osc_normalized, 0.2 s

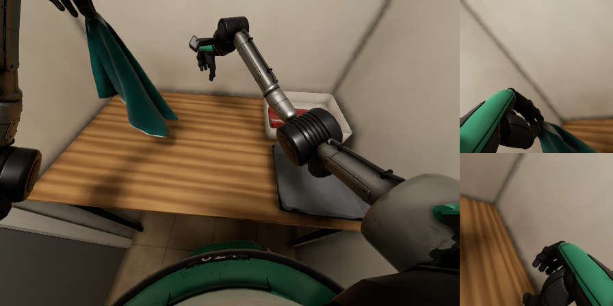R 720 4 234, 21 11 -97, 86 44 24, 46, tips 15 16 124, 21 77 125, 4 77 125, -13 78 122, -28 80 109. L 588 239 438, 48 21 -85, -78 -35 -53, 0, tips 15 -46 122, 21 -58 126, 5 -55 125, -13 -50 121, -28 -52 109. Base. Head -7 49. Camera 114 -9 527, 59 -8 -81, -12 -99 1

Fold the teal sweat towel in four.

[0.000, 0.000, 0.000, 0.000, 0.000, 0.000, 0.04, 0.000, 0.000, 0.000, 0.000, 0.000, 0.000, 0.000, 0.000, 0.000, 0.000, 0.000, 0.000, 0.000, 0.000, 0.000, 0.000, 0.000, 0.000, 0.000, 0.000, 0.000, 1.00, 0.000, 0.000, 0.000, 0.000, 0.000, 0.000, 0.000, 0.000, 0.000, 0.000, 0.000, 0.000, 0.000, 0.000, 0.000, 0.000, 0.000, 0.000, 0.000, 0.000]
